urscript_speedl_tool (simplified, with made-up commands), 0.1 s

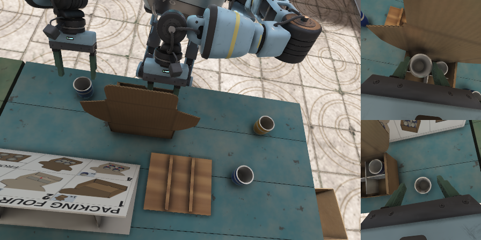R -217 580 398, -1 85 -53, -100 0 1, 80. L 32 549 296, -4 83 -56, -100 0 8, 55. Base. Camera 697, 14 90 41, 99 -16 0

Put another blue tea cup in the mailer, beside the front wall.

right: speedl(in_tool([-0.040, 0.000, 0.065, 0.00, 0.00, 0.00]), a=5)
right: rq_move(69)
left: speedl(in_tool([-0.029, 0.008, 0.088, 0.00, 0.00, 0.00]), a=5)
left: rq_move(141)
set_base([0.000, 0.000, 0.00])
